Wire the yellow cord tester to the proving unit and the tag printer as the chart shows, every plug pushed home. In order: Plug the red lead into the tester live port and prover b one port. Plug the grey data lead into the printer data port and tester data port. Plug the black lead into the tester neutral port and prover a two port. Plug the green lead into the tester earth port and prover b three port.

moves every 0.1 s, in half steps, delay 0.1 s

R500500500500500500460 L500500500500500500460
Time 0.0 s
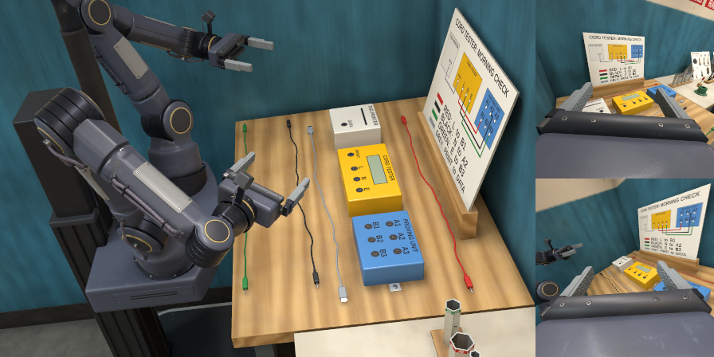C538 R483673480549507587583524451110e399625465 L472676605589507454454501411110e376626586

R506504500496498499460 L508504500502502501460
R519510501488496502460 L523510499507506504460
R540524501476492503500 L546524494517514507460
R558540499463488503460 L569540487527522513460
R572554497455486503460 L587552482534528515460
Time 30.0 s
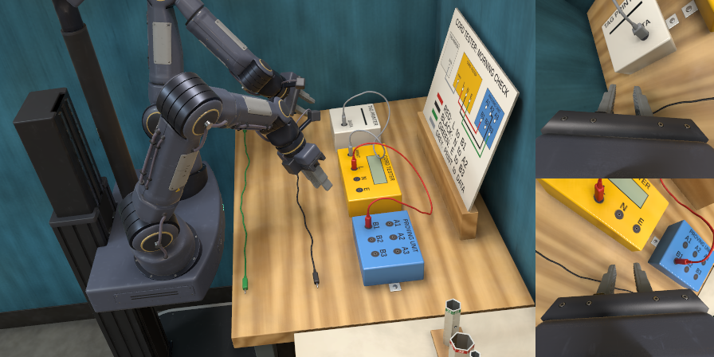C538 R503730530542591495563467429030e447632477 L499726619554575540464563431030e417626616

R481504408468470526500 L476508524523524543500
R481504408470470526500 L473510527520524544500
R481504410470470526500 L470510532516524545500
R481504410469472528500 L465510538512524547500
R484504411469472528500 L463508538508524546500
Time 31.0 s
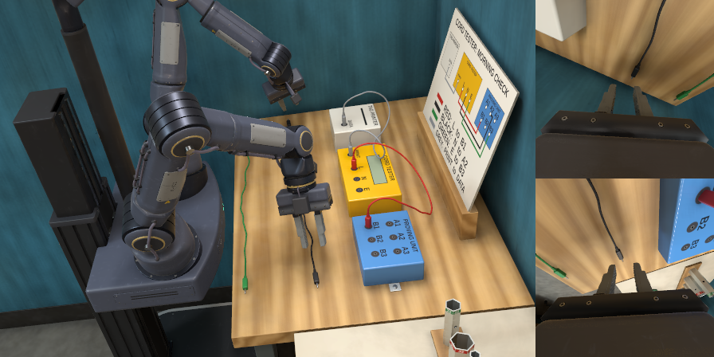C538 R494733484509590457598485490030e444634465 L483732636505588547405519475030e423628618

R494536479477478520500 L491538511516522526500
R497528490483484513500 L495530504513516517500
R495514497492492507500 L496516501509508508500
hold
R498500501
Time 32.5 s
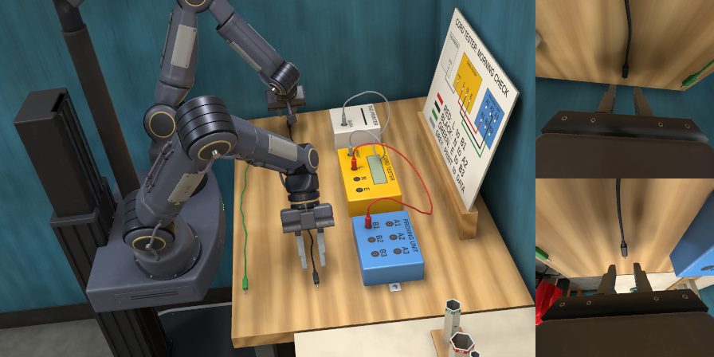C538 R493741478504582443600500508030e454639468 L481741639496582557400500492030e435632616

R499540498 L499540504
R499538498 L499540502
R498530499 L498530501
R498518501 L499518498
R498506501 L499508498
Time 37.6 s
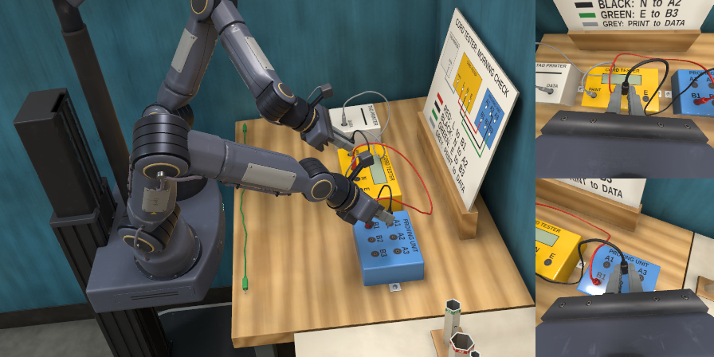C538 R537722492566570526545490411011e437635454 L522714548571569514509512401011e447634601

R506528505520512484500 L504564499487484477500
R501530504517510487500e530500529 L501560504489486478500
R499522502512508490500e524500524 L499542504493490485500
R497510503 L497524503497494490500
R498504501501502498500
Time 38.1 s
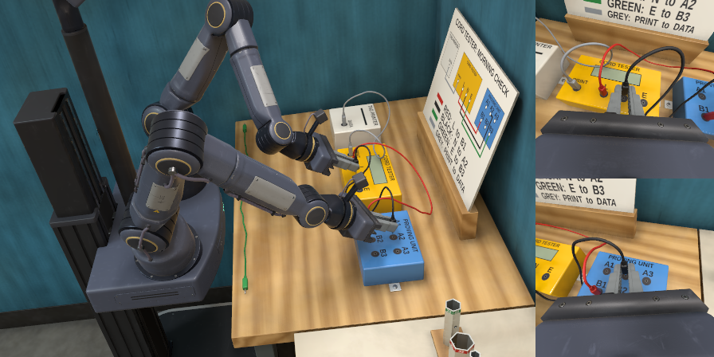C538 R538729493576558530536500407011e443637457 L524728547579558517521501402011e456640591

hold
hold
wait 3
R499496502 L497500505
hold
hold
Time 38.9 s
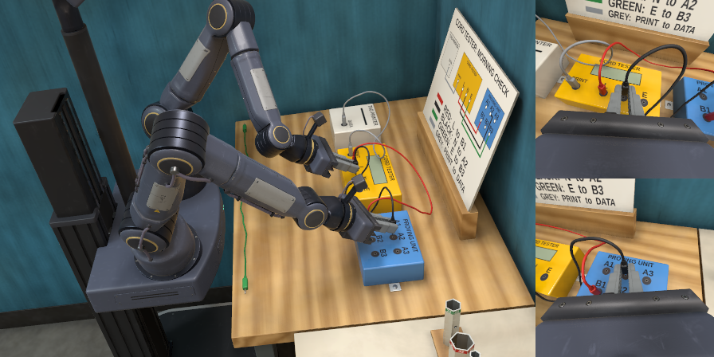C538 R538729493576557530536500407011e444637457 L524728547580557518521500402011e457641590

hold
R498502501 L500502500
R499506502501502498500 L500508500498500501500
R499510502 L500512500
R499512502 L498512501
R498514501 L498514501
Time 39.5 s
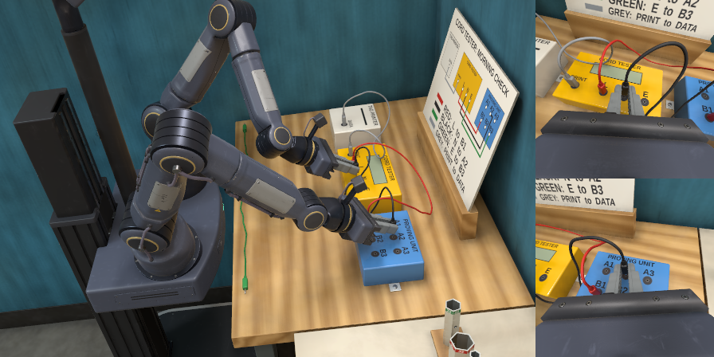C538 R538730493577556529535500406011e445637458 L524730547580558517522499402011e458642590

R498516501 L498516501
R498518501 L498518501
R498522501 L498520501
R498524501 L498524501
R498524501 L498524501
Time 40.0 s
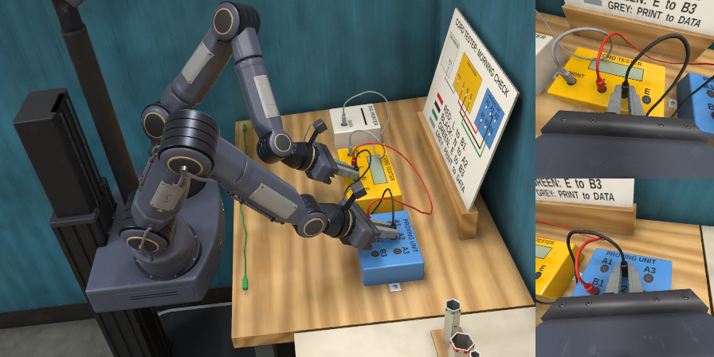C538 R538733493578555529536500407011e448639459 L524734547580557518522499402011e460644588

R498524501 L498524501499500502500
R498514501
R498508501 L499508502
R498502501 L499502502
hold
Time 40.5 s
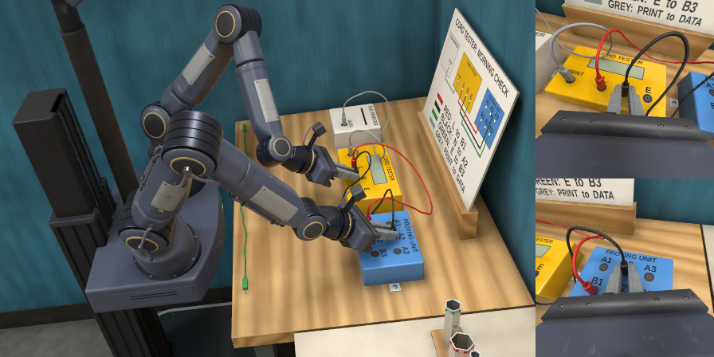C538 R538735493578555530535500407011e449639459 L524735547581556518522499402011e461644588

hold
R498498501500500500500 L498498501500500500500
hold
hold
hold
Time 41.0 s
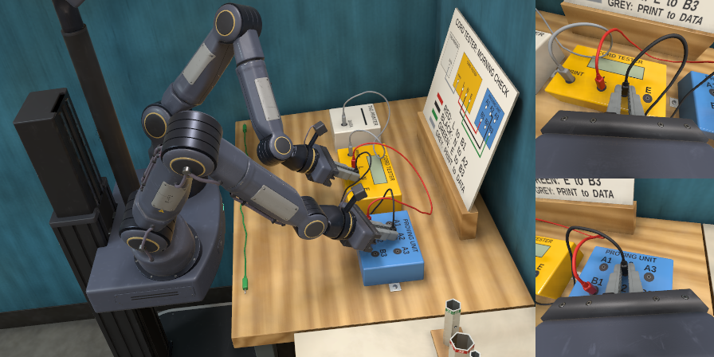C538 R538735493577556530536500407011e449639459 L524735547580557518522499402011e461644588

R498498501500500500519 L498498501500500500519
hold
hold
hold
hold
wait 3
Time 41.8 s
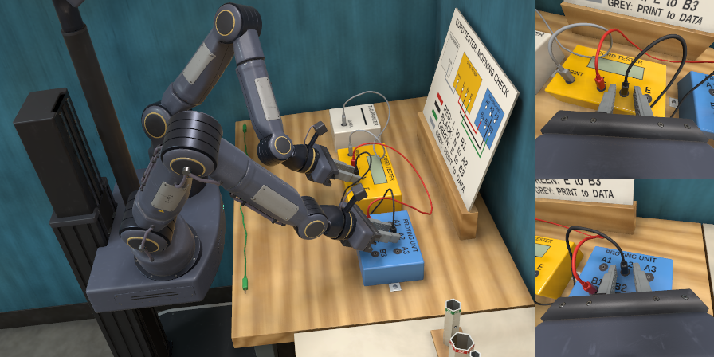C538 R538735493577556530536500407030e449639459 L524735547580557517522499402030e461644588

hold
R492494500498500501500 L492496500
R484490496497498503500 L483490499501502502500
R470478492495498504500 L469476495504504505500
R461468487495496504500 L456464492504506507500
R453464489492494507500 L447462504507510510500
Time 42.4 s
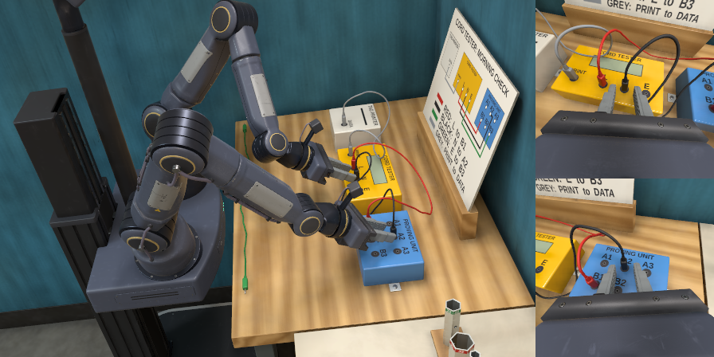C538 R534732491576558529537499407030e445637458 L520732546579559517520501402030e459642589

R452468487485494513500 L441468520511514516500
R458484492477494520500 L439482546518522524500
R463500494469496528500 L437496569521528529500
R464508498464494534500 L436506586524530532500
R463510496460494535500 L432510594527532534500
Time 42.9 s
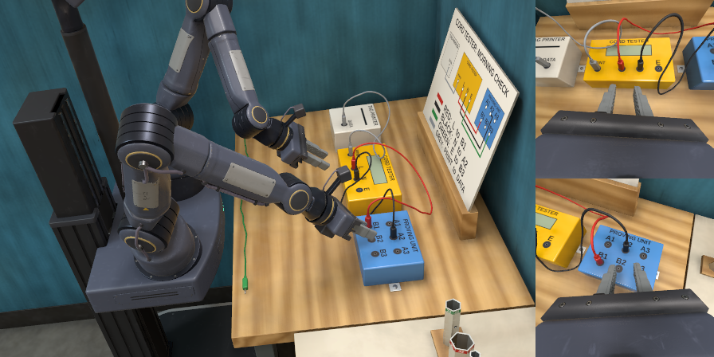C538 R524728489563575520542488410030e432632457 L504727556570571512500517401030e445633600

R458512494459492537500 L432510592527534536500
R457510494461492537500 L433508591527534536500
R450508492461488537500 L429508597527534536500
R443508492462486534500 L429508597527534536500
R434506489464482534500 L431506596527534536500
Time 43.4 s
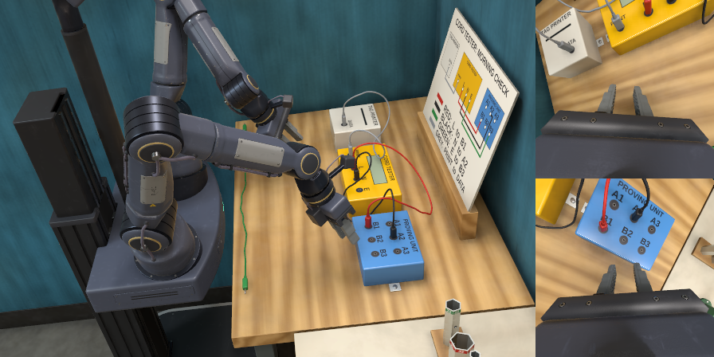C538 R511731487533594492558473423030e435631461 L485730583547587514460535415030e417627618

R425502487464476532500 L431506598528534538500
R412498485466470527500 L429506599528534538500
R401496484471466523500 L433506595527534536500
R393498484475464522500 L433504595527534534500
R385500485475462522500 L431504598529534535500
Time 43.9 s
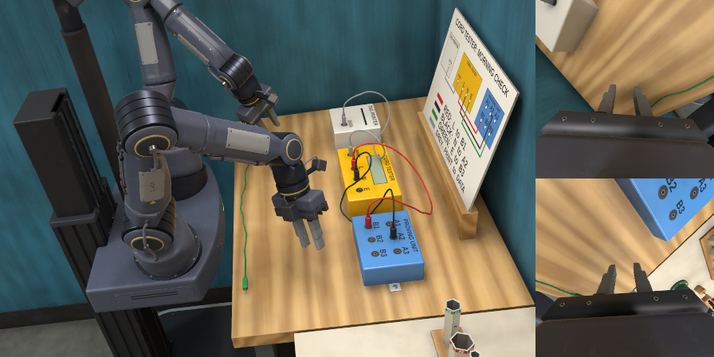C538 R491730483517594472580470448030e431630462 L470731605526594523430535438030e402626620

R385502487476462526500 L433502595529534535500
R386506490476464530500 L433502597527534536500
R387510492476464532500 L433504597528534538500
R398514493480464531500 L438508594529534535500
R420526491480466529500 L452520575529536535500
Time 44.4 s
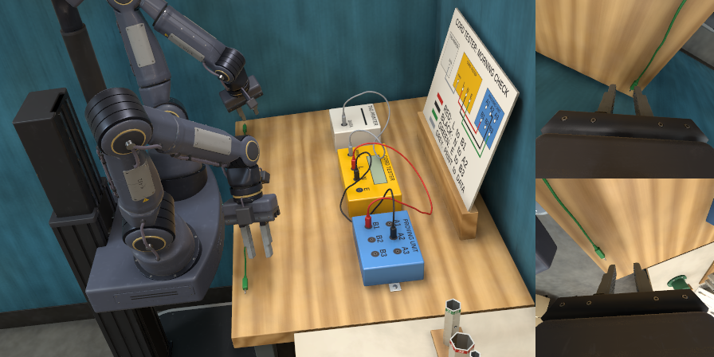C538 R460732480507589455598486486030e419627462 L451733632505590543405518473030e392626617

R448538493478470525500 L466534552529534533500
R477540494480480518500 L485536525523526527500
R491532497485488513500 L497530509516518518500
R496518499492494507500 L501516502509510510500
L498506501
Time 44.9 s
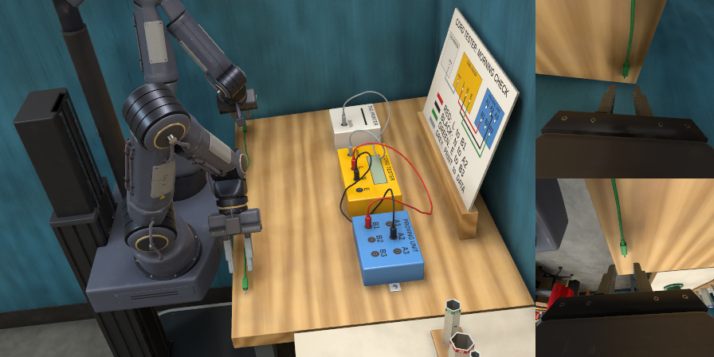C538 R453740479502582443600500504030e435629467 L447740639497582557400500495030e405627620

L498500499500500500500
hold
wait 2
R499500498
hold
R499500498 L499500498
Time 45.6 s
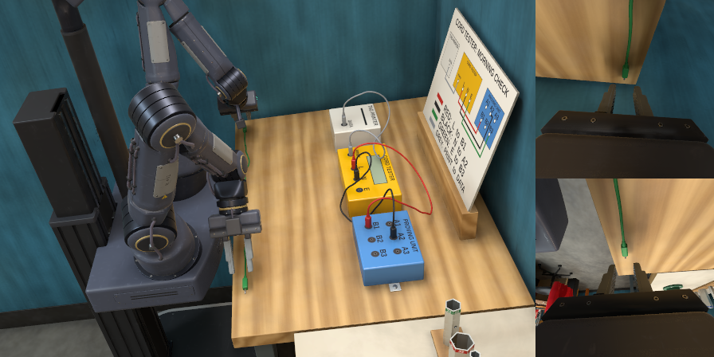C538 R453740479502582443600500505030e437630468 L447741639497582557400500495030e408627621

R499500498
hold
hold
R498514499 L498514501
R499528498 L497528503
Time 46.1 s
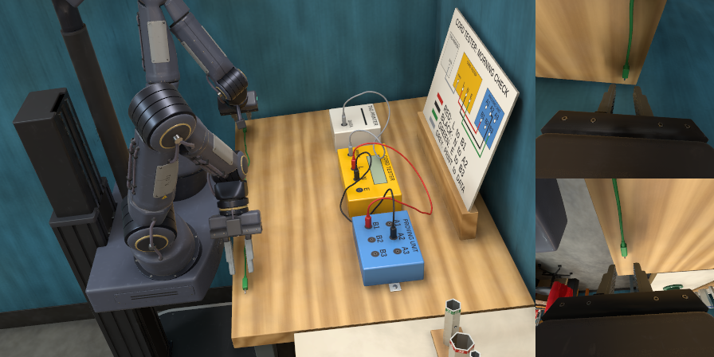C538 R454741478502582443600500505030e437630468 L447741639497582557400500495030e408627621

R499540498 L499538502500502500500
R499540498 L498536501
R498532499 L498530499
R498518501 L498518499
hold
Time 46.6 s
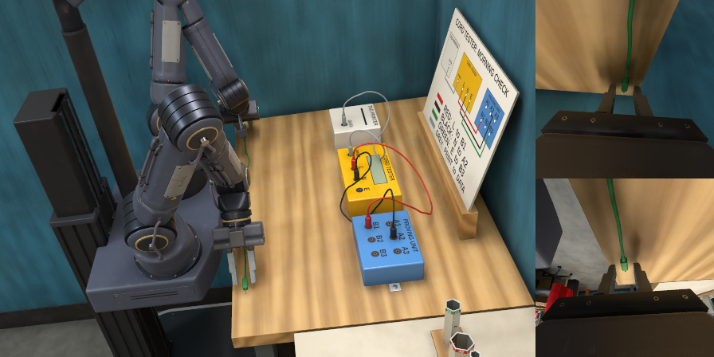C538 R454750478502582443600500504030e450635472 L447750640498582557400500496030e421631625

L498502501
hold
hold
R498500499500500500470 L498498499500500500470
R498500499 L498498499
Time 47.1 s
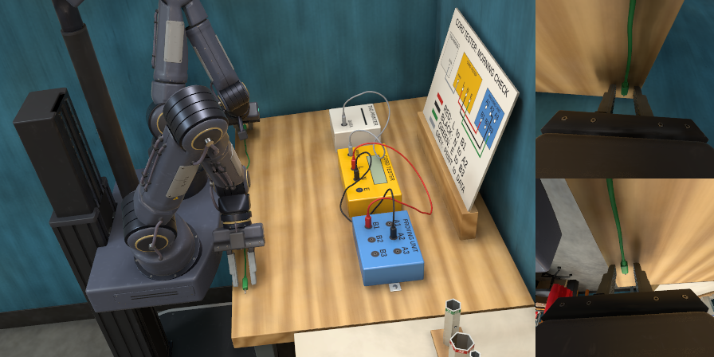C538 R454750478502582443600500505030e450635472 L447750640498582557400500496030e422631625

hold
hold
hold
hold
R498498501 L498496499
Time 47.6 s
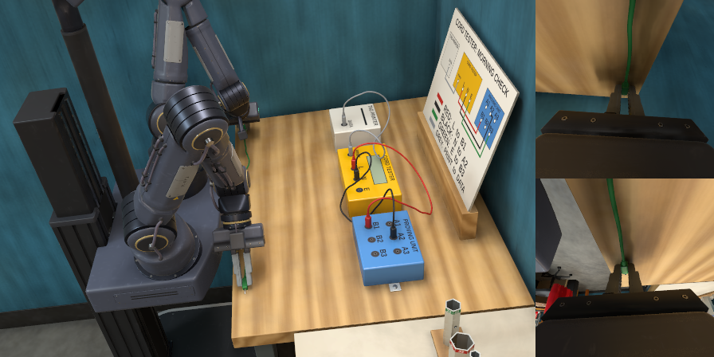C538 R454750478502582443600500504011e450635472 L447750640498582557400500496011e422631625

R498490501501502498500 L498488499498498499500
R498478501505504496500 L499474498494496495500
R498460501508506493500 L499454498491492492500
R500444500512508490500 L502438493488490487500
R502440501515512487500 L514436477483486484500
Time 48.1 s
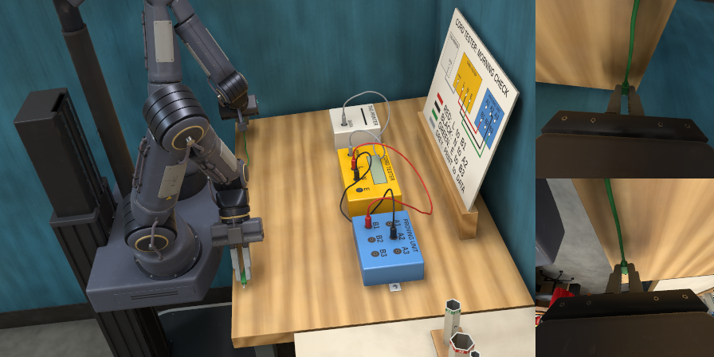C538 R454745479503584446600497501011e442632469 L447744639498585553400503492011e412628622

R507450502516516485500 L527446458480484483500
R520466502518522478500 L547460434478482482500
R528480502521524473500 L558472416475482480500
R532490503522526470500 L567480405473480479500
R534492502524528468500 L571480401472478477500
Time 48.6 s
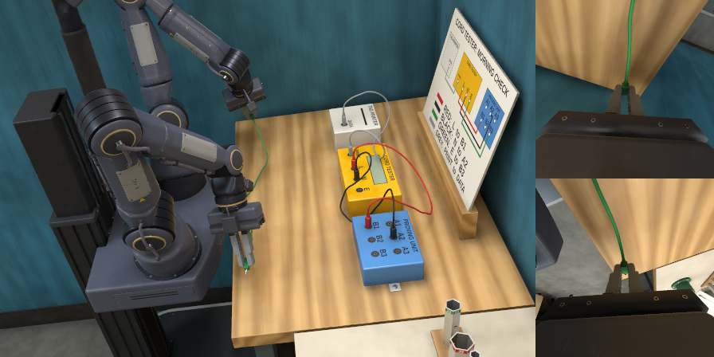C538 R459735479513591461595478479011e413627461 L459732622508593535405518473011e397626619

R536492502524526468500 L569480404473478479500
R538490501524526468500 L569478402473480479500
R540490502523528466500 L571478401472480477500
R543490504521528466500 L571476403472480477500
R546488507522528468500 L571476403472478477500
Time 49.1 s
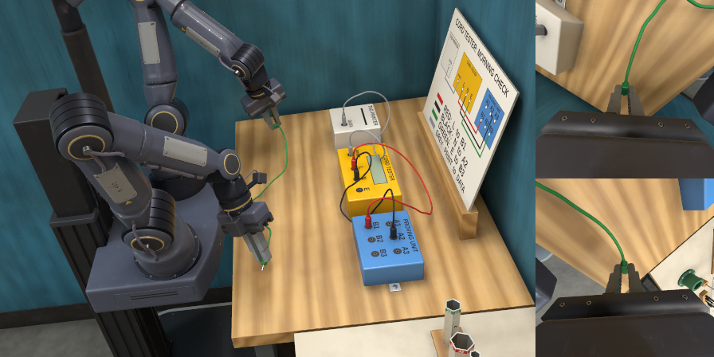C538 R468733480530592474580461454011e404627461 L475727599520597517415525453011e405627620

R552486507522530468500 L572476401472478477500
R560486505521530466500 L572476401472478477500
R566486505522530468500 L573474403472480477500
R576486504522532470500 L571474403472480475500
R587486503524532470500 L571474403472478475500
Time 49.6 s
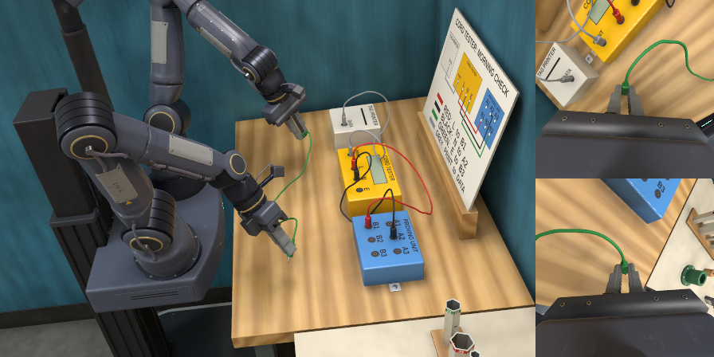C538 R484730481548585480551454428011e406626461 L494720574537593499432527432011e418627618

R594484499527532471500 L571474403474478476500
R594482495529530472500 L572472405474480476500
R590482494530528474500 L568472408474480476500
R589480496530526476500 L568472408472478477500
R585478499532526476500 L563480416472480477500
